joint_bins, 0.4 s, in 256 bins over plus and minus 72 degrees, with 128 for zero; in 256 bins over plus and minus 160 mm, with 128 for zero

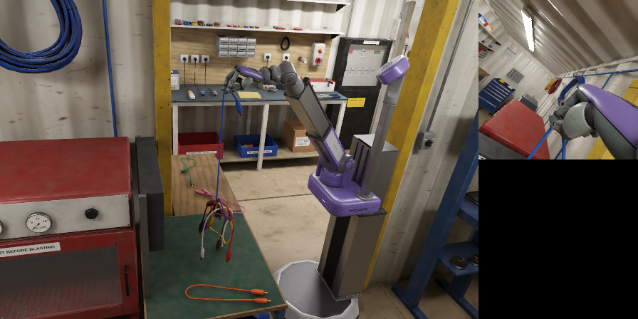R joints -30 134 306 -41 -60 29, 767 283 803, 72 -6 -70, 69 -6 72, 0, tips 15 42 123, 24 45 118, 7 53 126, -8 29 64, -17 31 56. Torso joints 703. Base. Camera 1098 1494 1157, -28 -85 -45, -96 28 8

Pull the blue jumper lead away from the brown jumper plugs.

128 128 128 128 128 128 2 128 128 128 128 128 128 128 128 128 128 128 128 128 128 128 128 128 128 128
